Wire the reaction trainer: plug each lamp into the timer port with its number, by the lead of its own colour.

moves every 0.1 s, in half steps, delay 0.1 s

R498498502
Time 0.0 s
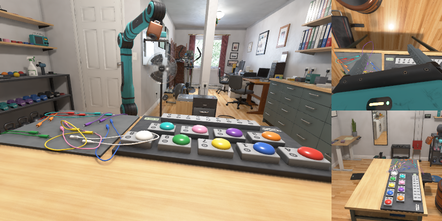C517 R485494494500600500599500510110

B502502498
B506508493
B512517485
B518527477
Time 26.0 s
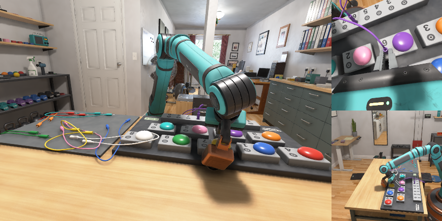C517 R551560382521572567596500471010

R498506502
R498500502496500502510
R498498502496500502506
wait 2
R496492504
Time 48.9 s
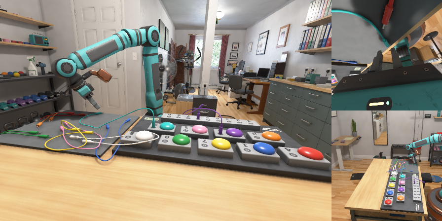C517 R413564451543585532440500580024

R502524502
hold
hold
hold
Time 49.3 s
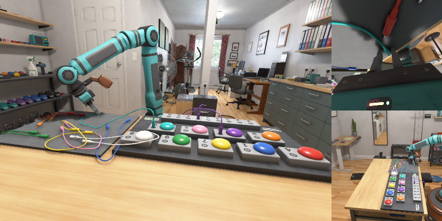C517 R413569451543585531440500580024

R502498500500500500475
hold
hold
hold
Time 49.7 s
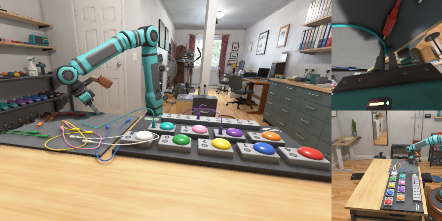C517 R413568451543585532440500580010

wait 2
R504488500
R510472498498500502500
R518444495496500504500
R530418493494500508500
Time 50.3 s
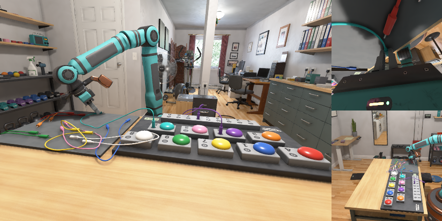C517 R414566451542585531440500580010

R548394487490500512500
R569382476488500516500
R599390465485500520500
R621410458481500525500
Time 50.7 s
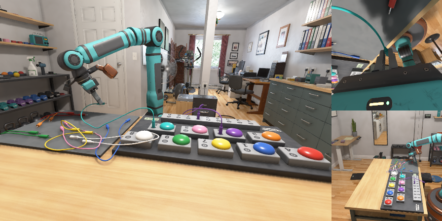C517 R422549448536589527440500580010

R639436452479500527500
R647458449477500529500
R647472449475500529500
R643478450473500531500
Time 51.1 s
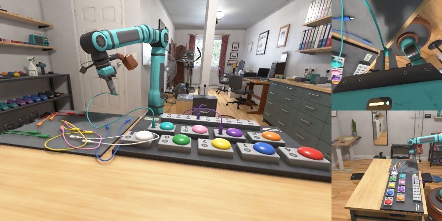C517 R445539440520597516440499580010

R635480454473500529500
R631482454475502529500
R627482456475502529500
R625482454477500529500
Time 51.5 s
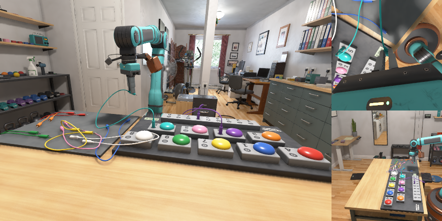C517 R467535432502600502441499581010

R625482456475500531500
R627482454475498531500
R631482454475500531500
R635482452475500531500
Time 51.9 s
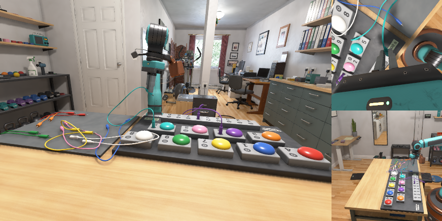C517 R488532424483598488441499581010

R639482450475500531500
R645482450475500533500
R651480453475498533500
R655480459475500533500
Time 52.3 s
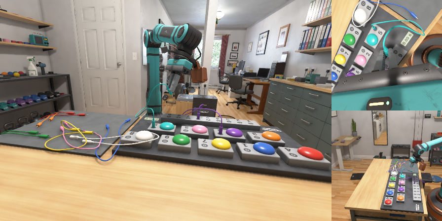C517 R511529415465590475442500581010

R659480469477498531500
R658486489479500529500
R657494515481500525500
R639526536483500521500
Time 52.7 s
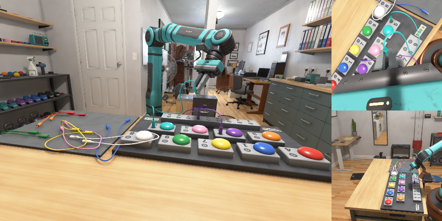C517 R538527411449578464442500581010

R615564544486500516500
R579598540492500512500
R549610529
R525594517
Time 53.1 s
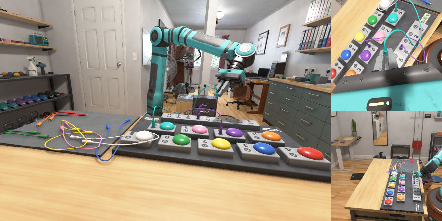C517 R557537417442570458442500581010

R512568510
R506538506
R502518504
hold
